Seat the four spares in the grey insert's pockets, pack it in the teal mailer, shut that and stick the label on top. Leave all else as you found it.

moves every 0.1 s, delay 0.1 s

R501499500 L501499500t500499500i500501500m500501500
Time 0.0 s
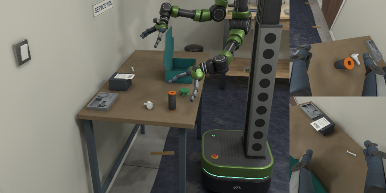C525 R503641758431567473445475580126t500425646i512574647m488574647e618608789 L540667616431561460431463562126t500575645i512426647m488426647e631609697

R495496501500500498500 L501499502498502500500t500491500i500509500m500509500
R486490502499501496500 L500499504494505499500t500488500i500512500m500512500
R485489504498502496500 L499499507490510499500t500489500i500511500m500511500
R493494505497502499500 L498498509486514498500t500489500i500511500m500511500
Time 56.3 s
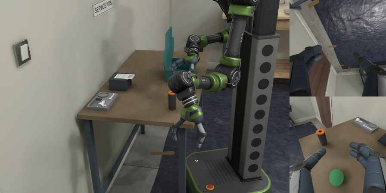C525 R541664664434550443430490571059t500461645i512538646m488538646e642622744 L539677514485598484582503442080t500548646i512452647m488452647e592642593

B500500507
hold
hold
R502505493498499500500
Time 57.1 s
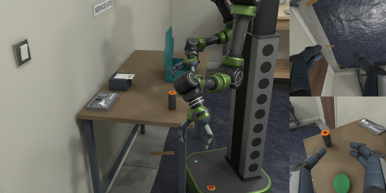C525 R541668657438546437427494568059t500461645i512538646m488538646e634626748 L542677512486598484583503444080t500548646i512452647m488452647e592642592

R498532462488494503500
R498528468490495504500
R498522476492496504500
R499513486
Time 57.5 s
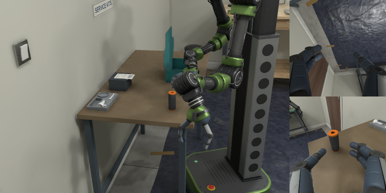C525 R540677645440536428423499564059t500461645i512538646m488538646e623632748 L542677512486598484583503444080t500548646i512452647m488452647e592642592

hold
R501502498
hold
hold
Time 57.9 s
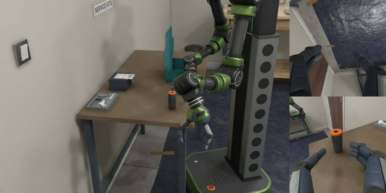C525 R540680642441533426422500563059t500461645i512538646m488538646e621633748 L542677512486598484583503444080t500548646i512452647m488452647e592642592

hold
R493504491t500501500i500499500m500499500
R486508481499500500500t500505500i500496500m500496500
R481510475t500503500i500497500m500497500
R481510474t500503500
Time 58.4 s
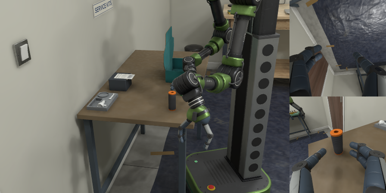C525 R538681640441533426422500563058t500463645i512537646m488537646e619634746 L542677512486598484583503444080t500548646i512452647m488452647e592642592

R483509478t500508499i500494500m500494500
R486508482t500505500i500495500m500495500
R491505488t500504500
R496502494t500504500i500495500m500495500
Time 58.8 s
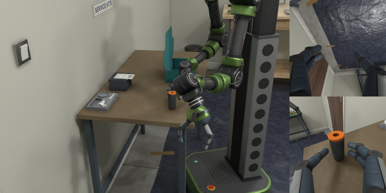C525 R533684632441532426422500563046t500469645i512532646m488532646e611638741 L542677512486598484583503444080t500548646i512452647m488452647e592642592

Rt500504500
Ri500496500m500496500
Rt500504500i500496500m500496500
Rt500504500i500496500m500496500
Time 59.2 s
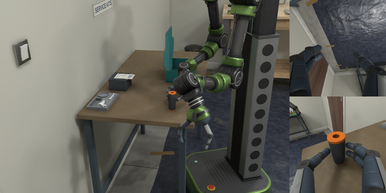C525 R531684631441532426422500563037t500473645i512527646m488527646e609639740 L542677512486598484583503444080t500548646i512452647m488452647e592642592

Rt500501500i500501500m500496500
Rt500498500i500501500m500496500
R501498501t500502500i500498500m500499500
R501487501t500509498i500493499m500496499
R500475501501499501500t500515496i500489498m500492498
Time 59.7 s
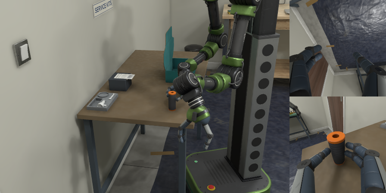C525 R531684631441532426422500563034t500474645i512527647m488524647e610639740 L542677512486598484583503444080t500548646i512452647m488452647e592642592

R496471502504496504500t500515495i500488497m500489497
R490475504508493508500t500514495i500487496m500488496
R485484505512490512500
R482490506515488514500
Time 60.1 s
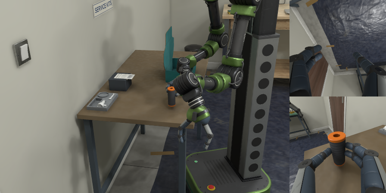C525 R530677631442533425420496560031t500477644i512526647m488524646e611639740 L542677512486598484583503444080t500548646i512452647m488452647e592642592

R481495507516486515500
R480497507516486515500
R480497507515485515500
R480497506514485515500
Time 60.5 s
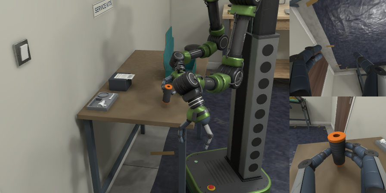C525 R524675633448537423415472544031t500477645i512525646m488524646e607641732 L542677512486598484583503444080t500548646i512452647m488452647e592642592

R480498506514484515500
R479498505513484516500
R479498505513483516500
R480498504513483516500
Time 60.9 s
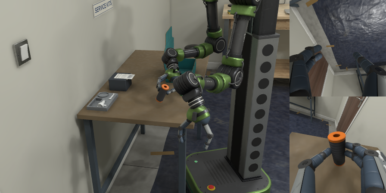C525 R518674634454540420415455526031t500477645i512525646m488524646e603643728 L542677512486598484583503444080t500548646i512452647m488452647e592642592

R480498504512483516500
R479498504511483516500
R479498503511483516500
R479498503511482516500
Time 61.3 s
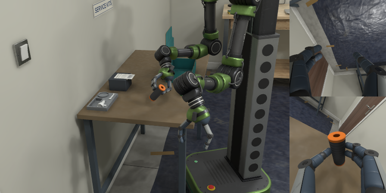C525 R512674635462543418421438504031t500477645i512525646m488524646e595644722 L542677512486598484583503444080t500548646i512452647m488452647e592642592

R479498503511482516500
R479498503510482515500
R478499502510482515500
R478499502510481515500
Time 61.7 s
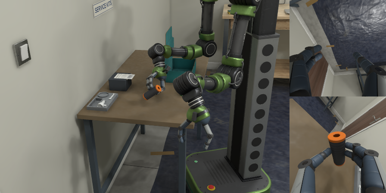C525 R505674636471547417435427482031t500477645i512525646m488524646e587645718 L542677512486598484583503444080t500548646i512452647m488452647e592642593

R478499502509481516500
R478499502509481515500
R478499502509481515500
R477499501509481515500
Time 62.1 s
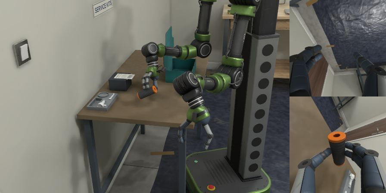C525 R499674636480551417453420462031t500477645i512525646m488524646e578644714 L542677512486598484583503444080t500548646i512452647m488452647e593642593

R477499501509480515500
R478499501509481514500
R484499501507486511500
hold
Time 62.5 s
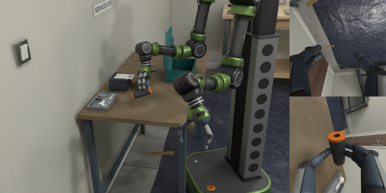C525 R491674636489557418476419447031t500477645i512525646m488524646e570643710 L542677512486598484583503444080t500548646i512452647m488452647e593642593

hold
hold
hold
hold
